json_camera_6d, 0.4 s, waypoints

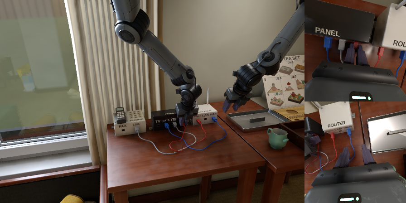R 349 30 968, -6 61 79, 98 -12 17, 40. L 150 100 1047, -5 66 75, 98 -11 16, 12. Base. Camera 545, -4 -92 -39
{"right": {"position": [0.349, 0.030, 0.968], "rotation": [-0.193, -0.783, 0.591, 0.979, -0.116, 0.166], "gripper": 0.040}, "left": {"position": [0.150, 0.100, 1.047], "rotation": [-0.192, -0.741, 0.644, 0.980, -0.112, 0.164], "gripper": 0.012}, "base": [0.000, 0.000, 0.000]}

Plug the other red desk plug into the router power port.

{"right": {"position": [0.349, 0.030, 0.968], "rotation": [-0.192, -0.783, 0.591, 0.979, -0.116, 0.166], "gripper": 0.040}, "left": {"position": [0.150, 0.101, 1.045], "rotation": [-0.193, -0.744, 0.640, 0.980, -0.111, 0.166], "gripper": 0.023}, "base": [0.000, 0.000, 0.000]}
